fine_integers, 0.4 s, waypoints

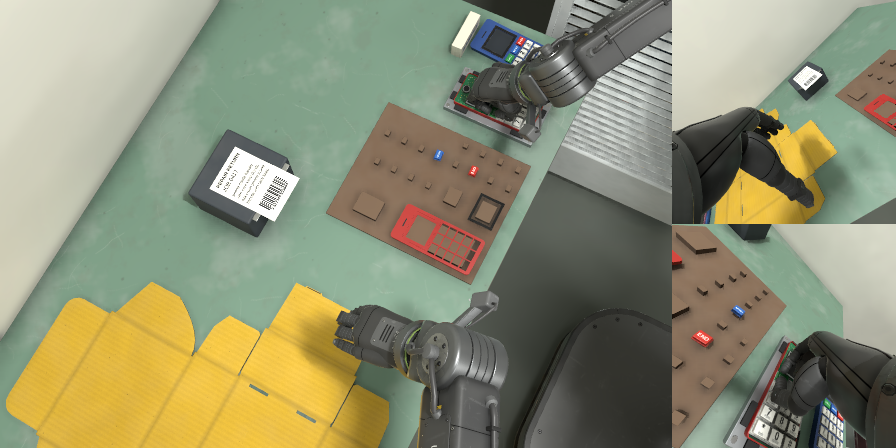R 520 -238 823, -9 -1 -100, 99 -4 -9, 1, tips 14 29 91, 15 47 92, 5 37 57, -9 34 51, -18 33 47. L 484 176 1011, 0 0 -100, -100 0 0, 81, tips 13 10 103, 18 -89 104, 3 -90 105, -11 -90 102, -24 -88 86. Camera 378 309 2010, 22 -22 -95, -88 -47 -9
51978,-23835,82320,-22229,-21363,1184,101,1416,2851,9068,1535,4713,9207,535,3710,5731,-876,3423,5120,-1799,3325,4664,48423,17583,101137,22213,-22191,-35,8060,1268,1037,10330,1772,-8905,10425,333,-8955,10524,-1054,-9010,10210,-2367,-8789,8573

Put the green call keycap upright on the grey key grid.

51941,-23827,82254,-22224,-21372,1183,337,1414,2646,9079,1536,4911,9210,532,3710,5721,-891,3436,5089,-1745,3335,4713,48424,17590,101136,22215,-22186,-31,8060,1268,1037,10330,1772,-8905,10425,333,-8955,10524,-1054,-9010,10210,-2367,-8789,8573
